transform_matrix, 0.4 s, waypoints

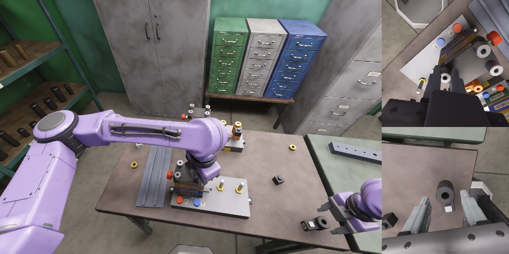R 288 -440 76, 0 0 -100, -98 -20 0, 54. L 344 -7 197, 0 0 -100, 81 59 0, 19. Base. Camera 129 6 672, 67 5 -74, 8 -100 0
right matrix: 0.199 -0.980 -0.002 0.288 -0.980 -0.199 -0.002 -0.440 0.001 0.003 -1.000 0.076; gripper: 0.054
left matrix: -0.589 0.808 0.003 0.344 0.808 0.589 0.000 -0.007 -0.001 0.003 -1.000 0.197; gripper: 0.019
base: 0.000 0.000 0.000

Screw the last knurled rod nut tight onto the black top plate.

right matrix: 0.199 -0.980 -0.002 0.288 -0.980 -0.199 -0.003 -0.441 0.003 0.003 -1.000 0.076
left matrix: 0.404 0.915 0.003 0.344 0.915 -0.404 -0.001 -0.007 0.000 0.003 -1.000 0.197; gripper: 0.000
